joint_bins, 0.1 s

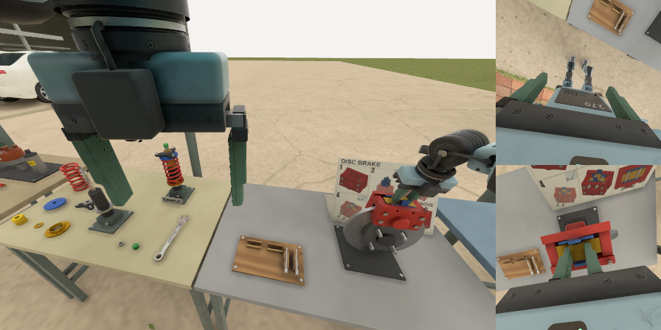R joints 131 62 -122 84 -86 69 32, 555 -472 302, 25 -5 -97, -20 -98 0, 24. L joints 151 26 -86 108 -44 98 -93, 290 71 562, 0 0 -100, 0 -100 0, 110. Torso joints 480. Base. Camera 150 0 683, 84 0 -54, 0 -100 0

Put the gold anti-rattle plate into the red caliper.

127 128 128 128 127 127 128 43 128 128 128 128 128 128 128 255 128 128 128 128
